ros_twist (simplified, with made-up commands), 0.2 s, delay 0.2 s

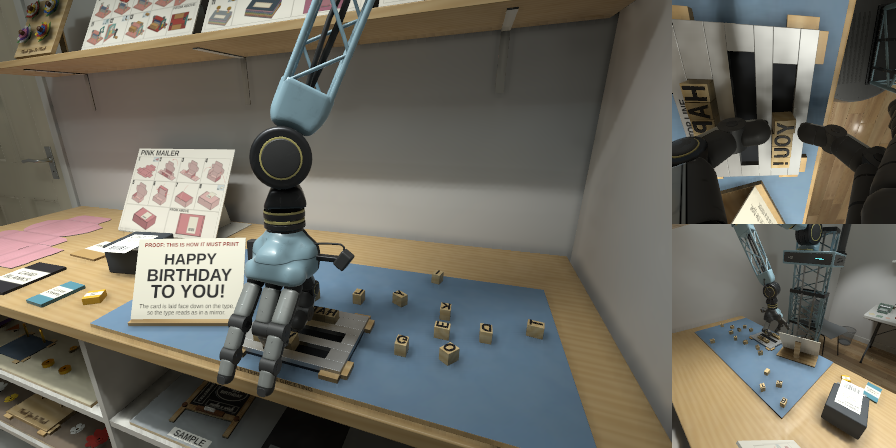R 443 18 39, -8 1 -100, -99 15 8, 27, tips 0 -26 157, 30 115 165, 0 24 160, -30 115 165. Camera 16 -167 374, 92 22 -31, 23 -97 -3

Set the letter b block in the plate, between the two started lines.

twist: {linear: {x: 0.130, y: -0.015, z: 0.032}, angular: {x: 0.00, y: 0.00, z: 0.00}}
gripper: {position: 0.026}
thumb: {thumb_x: 0.000, thumb_y: 0.000, thumb_z: 0.000}
index: {index_x: 0.000, index_y: 0.007, index_z: -0.008}
middle: {middle_x: 0.000, middle_y: 0.000, middle_z: 0.000}
ring: {ring_x: 0.000, ring_y: 0.006, ring_z: -0.004}
